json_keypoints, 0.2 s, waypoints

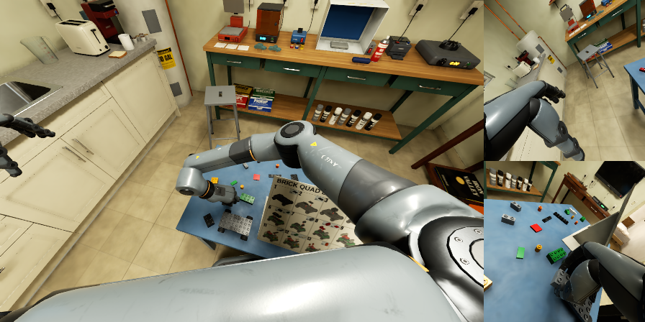R 391 22 68, 1 0 -100, -11 -99 -1, 25, tips 17 26 123, 25 68 124, 6 68 125, -13 40 60. L 434 472 413, 1 0 -100, -100 0 -1, 96, tips 17 13 122, 29 -106 123, 6 -107 125, -18 -107 121. Base. Head -7 55. Camera 122 -9 718, 57 -7 -82, -13 -99 0
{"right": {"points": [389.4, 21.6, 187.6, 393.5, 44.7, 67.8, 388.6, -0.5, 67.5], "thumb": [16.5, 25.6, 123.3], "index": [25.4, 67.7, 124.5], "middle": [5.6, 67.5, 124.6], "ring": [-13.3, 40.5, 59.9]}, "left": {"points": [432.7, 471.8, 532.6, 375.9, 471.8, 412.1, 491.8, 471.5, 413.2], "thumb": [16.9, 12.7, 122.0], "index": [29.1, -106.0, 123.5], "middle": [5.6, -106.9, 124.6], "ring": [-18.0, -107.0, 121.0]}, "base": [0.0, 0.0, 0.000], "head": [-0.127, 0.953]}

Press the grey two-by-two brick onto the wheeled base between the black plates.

{"right": {"points": [339.6, 6.3, 199.1, 345.5, 21.2, 79.2, 336.0, -8.2, 79.1], "thumb": [20.1, 55.4, 112.4], "index": [24.4, 52.9, 119.6], "middle": [5.6, 51.7, 118.5], "ring": [-13.3, 41.5, 57.4]}, "left": {"points": [432.5, 471.4, 532.9, 375.7, 471.6, 412.3, 491.7, 471.3, 413.4]}}
